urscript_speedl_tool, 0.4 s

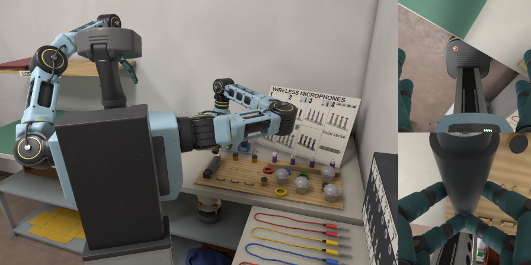R 50 524 1129, -14 99 -4, 96 13 -26, 28, tips 19 -22 130, 19 22 131, -19 5 126, -19 -5 126. L -342 263 1158, 0 100 0, 99 0 14, 112, tips 19 66 131, 19 -66 131, -19 -66 131, -19 66 131. Base. Camera 1441, -3 40 91, 100 6 0

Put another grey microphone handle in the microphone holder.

speedl(in_tool([0.104, -0.057, -0.008, -0.09, 0.68, -0.09]), a=5) # right
rq_move(226) # right
set_thumb([0.000, 0.000, 0.000]) # right
set_index([0.000, 0.000, 0.000]) # right
set_middle([0.000, 0.000, 0.000]) # right
set_ring([0.000, 0.000, 0.000]) # right
speedl(in_tool([0.000, 0.000, 0.000, 0.00, 0.00, 0.00]), a=5) # left
rq_move(0) # left
set_thumb([0.000, 0.000, 0.000]) # left
set_index([0.000, 0.000, 0.000]) # left
set_middle([0.000, 0.000, 0.000]) # left
set_ring([0.000, 0.000, 0.000]) # left
set_base([0.000, 0.000, 0.000])
